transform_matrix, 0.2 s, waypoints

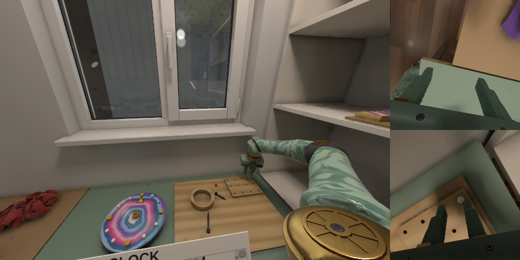R 343 -759 74, 13 -23 -97, -86 -51 0, 28. L 585 305 182, 0 0 -100, 78 -63 -1, 70. Base. Camera 161 -70 575, 62 -70 -35, -75 -66 0
right matrix: 0.498 -0.857 0.131 0.343 -0.827 -0.515 -0.227 -0.759 0.262 0.004 -0.965 0.074; gripper: 0.028
left matrix: 0.629 0.778 -0.003 0.585 0.778 -0.629 0.004 0.305 0.001 -0.005 -1.000 0.182; gripper: 0.070
base: 0.000 0.000 0.000

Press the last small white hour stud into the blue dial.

right matrix: 0.496 -0.858 0.133 0.339 -0.826 -0.514 -0.232 -0.774 0.267 0.006 -0.964 0.064
left matrix: 0.629 0.778 -0.004 0.585 0.778 -0.629 0.004 0.305 0.001 -0.006 -1.000 0.182
